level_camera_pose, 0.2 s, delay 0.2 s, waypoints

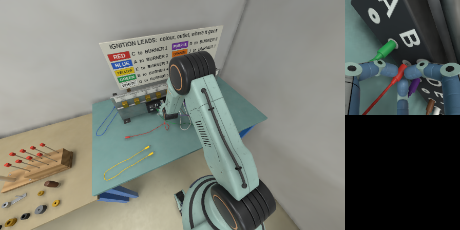R -74 660 595, -24 63 73, 69 -42 59, 14, tips 0 -16 132, 10 6 129, -14 9 132. Base. Camera 1547, 0 78 62, 100 0 0
R481665399476563573569458559014t500500500i500500500m500500500 B500500500

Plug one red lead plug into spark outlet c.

R481665399474561575570457558026t500497502i512507506m498501501
